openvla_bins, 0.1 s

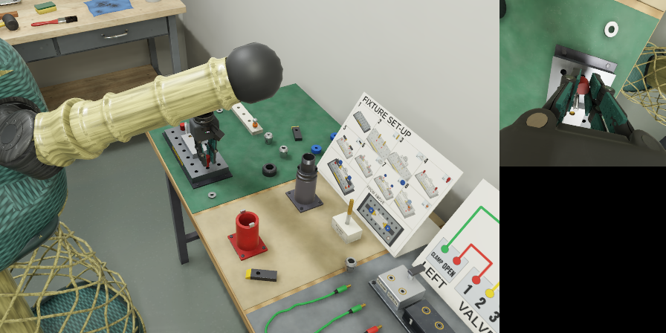R -139 -32 1505, 0 76 65, -90 28 -33, 18. Camera 1894, 0 -75 -66

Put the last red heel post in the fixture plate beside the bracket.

128 129 129 128 128 128 0
